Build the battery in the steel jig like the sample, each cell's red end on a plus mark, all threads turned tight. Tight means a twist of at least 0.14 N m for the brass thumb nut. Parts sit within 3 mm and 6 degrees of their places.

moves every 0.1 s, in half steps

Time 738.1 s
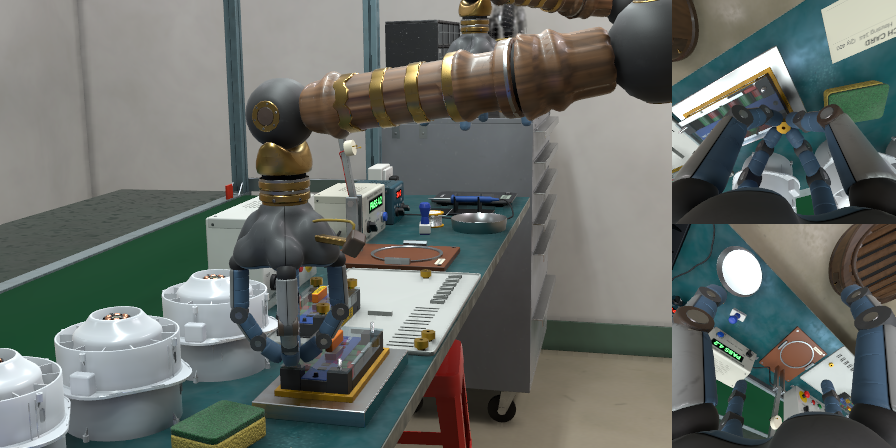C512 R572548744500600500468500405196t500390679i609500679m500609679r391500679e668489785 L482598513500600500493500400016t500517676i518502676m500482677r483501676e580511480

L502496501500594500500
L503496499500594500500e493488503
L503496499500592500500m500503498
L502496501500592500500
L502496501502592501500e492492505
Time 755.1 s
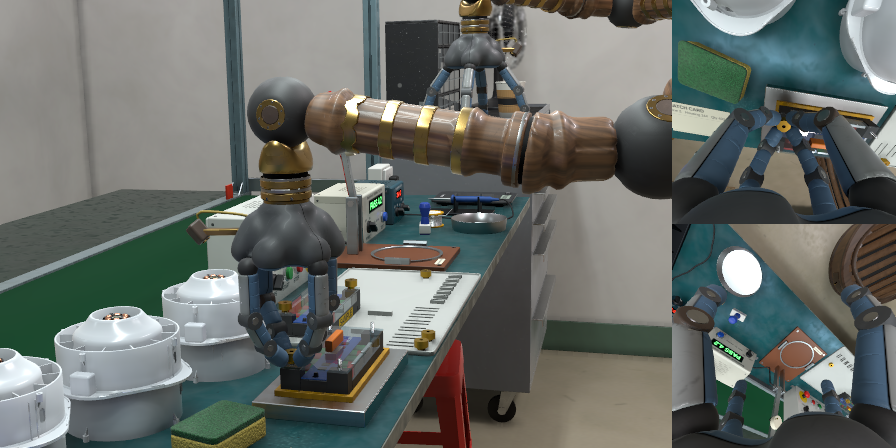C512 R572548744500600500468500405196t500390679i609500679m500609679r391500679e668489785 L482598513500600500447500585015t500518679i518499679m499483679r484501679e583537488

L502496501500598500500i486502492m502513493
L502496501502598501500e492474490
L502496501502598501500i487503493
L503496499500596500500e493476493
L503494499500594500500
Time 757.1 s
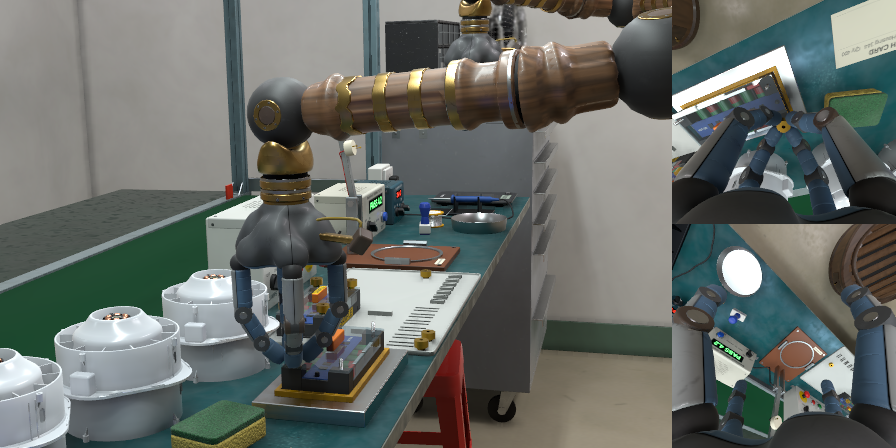C512 R572548744500600500468500405196t500390679i609500679m500609679r391500679e668489785 L482598513500600500502500400014t500517679i518500678m500483678r484500678e581515480

L503496499500592500500
L503496499500592500500e493488503
L503496499500594500500
L504496498500594500500e493488503
L503496499500592500500
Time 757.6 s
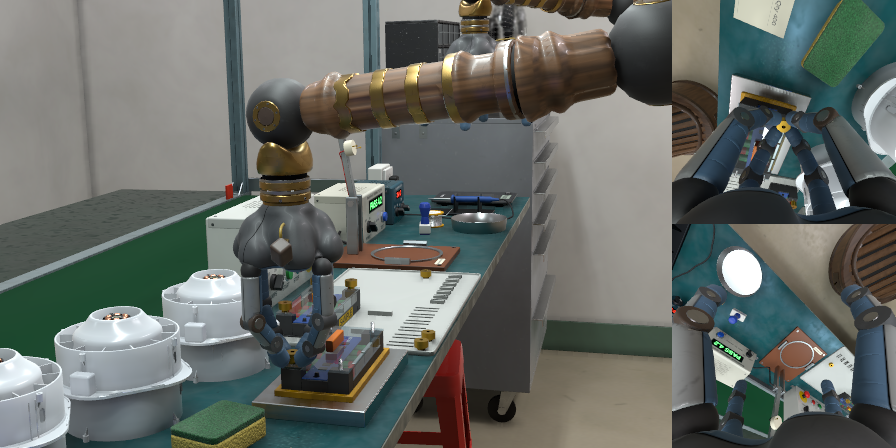C512 R572548744500600500468500405196t500390679i609500679m500609679r391500679e668489785 L482598513500600500423500437014t500517679i518500678m500483678r484500678e580511479

L503494499500592500500e496488502
L503494499500594500500t500491495m503513493r511499494
L503496499500594500500e491478504
L501496498502578501500
L501494498502540501500
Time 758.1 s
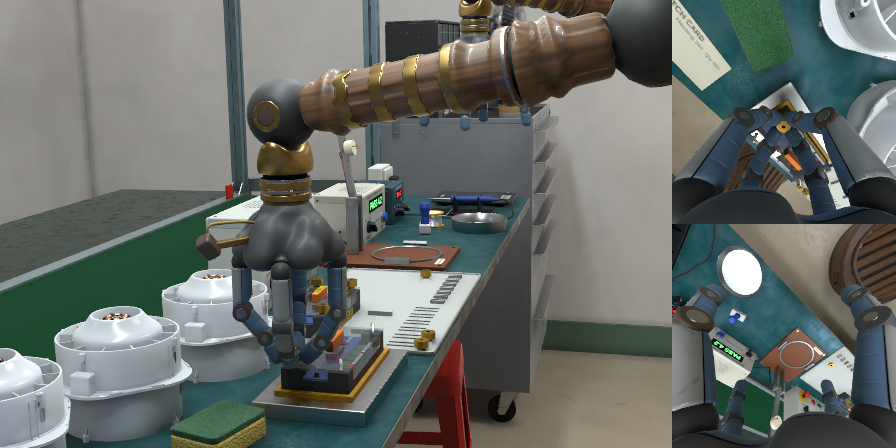C512 R572548744500600500468500405196t500390679i609500679m500609679r391500679e668489785 L482598513501600500401501511014t500517679i518500678m501483679r484499678e579507479

L501494498500510500500
hold
hold
L503494499499496502500t500495497i492502496m502508496r507500497
L503494499499486502500t500499499i499500499m500501499r501500499e496494502
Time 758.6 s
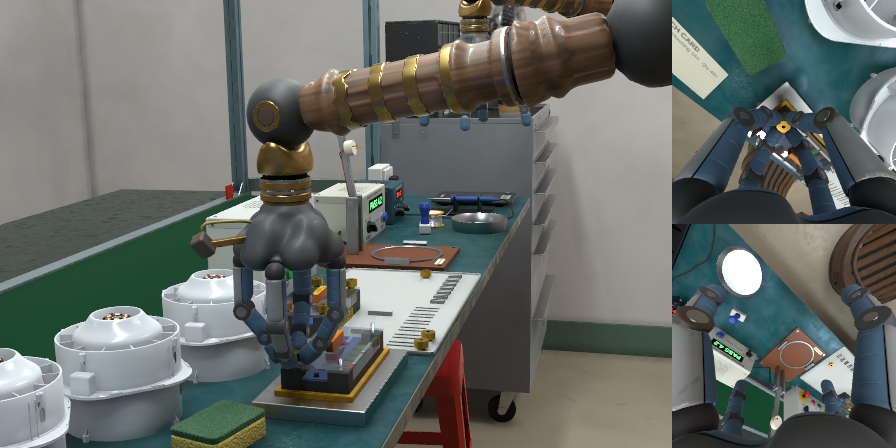C512 R572548744500600500468500405196t500390679i609500679m500609679r391500679e668489785 L482598513500600500402500522015t500517679i518500678m501483679r484500679e579507479

L501494498500454500500t500501500i501500500m500499500r499500500
L500494500500422500500t500501500i501500500m500498500r499500500
L502496501500408500500t500502500i502500500m500498500r499500500
L503498499500406500500t500502499i503500499m500498499r498500499
L503498499500406500500t500505500i506500500m499495500r494501499
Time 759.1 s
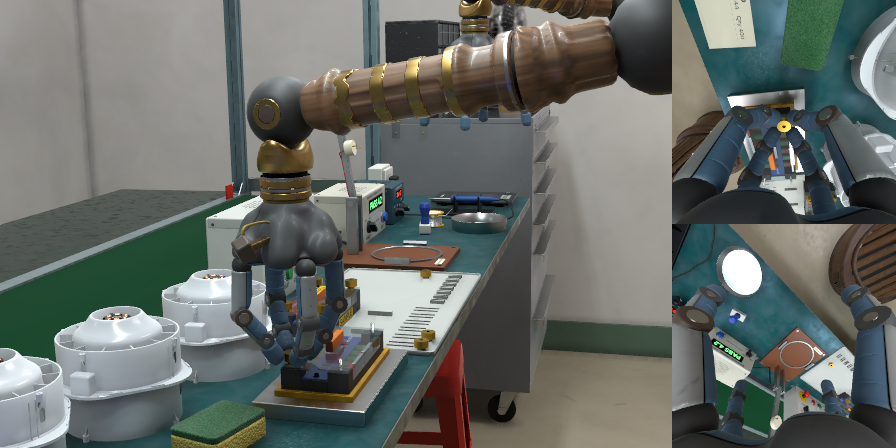C512 R573548744500600500468500405196t500390679i609500679m500609679r391500679e668489785 L482598513500600500411500454021t500520679i521501678m501480679r480499679e580510479

L503498502500406500500i504500500r494501499
L503498502498406499500r495501500e495510508
L502498501500406500500r498500501
L502498501500406500500
L502500501500408500500i500499501e495512508
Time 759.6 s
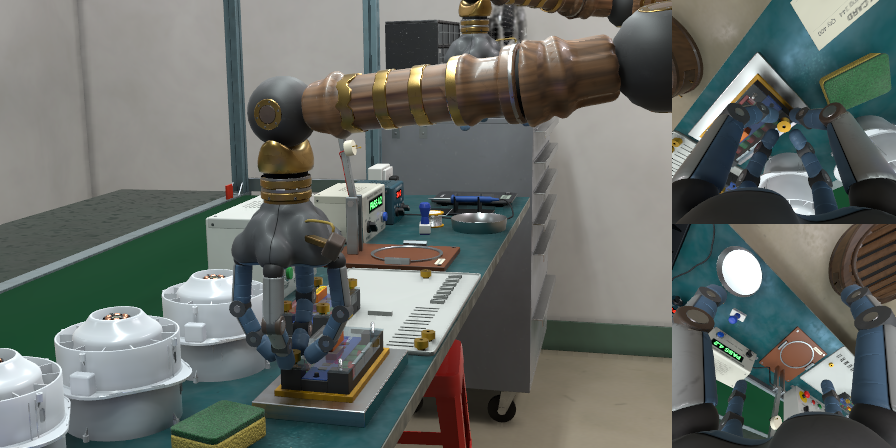C512 R572548744500600500468500405196t500390679i609500679m500609679r391500679e668489785 L482598513500600500474500403030t500525679i525501678m500475679r475500679e581514480

L502498501500408500500
L502496501500406500500
L502498501498406499500e494512510
L502498501498408499500
L502496501500408500500e497512508
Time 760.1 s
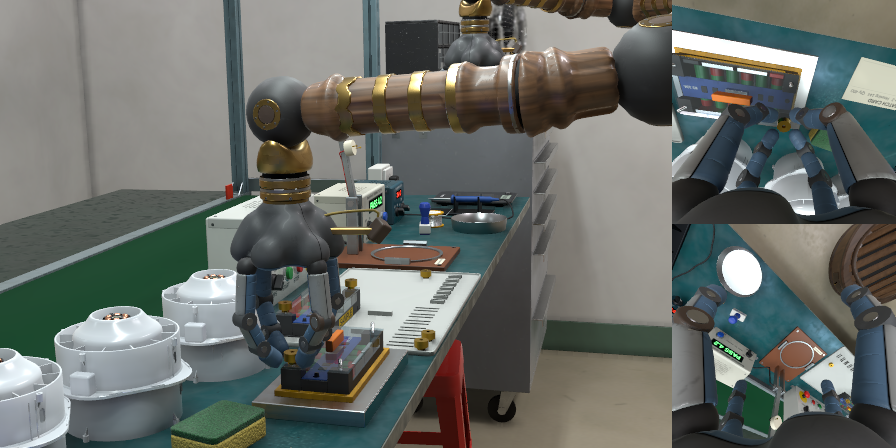C512 R573548744500600500468500405196t500390679i609500679m500609679r391500679e668489785 L482598513500600500560500420030t500525679i525500679m500475679r475500679e581518481

L503498499500406500500
L503498499500406500500e496516510
L503498502500406500500
L502496501499408502500e497516508
L503498502500408500500
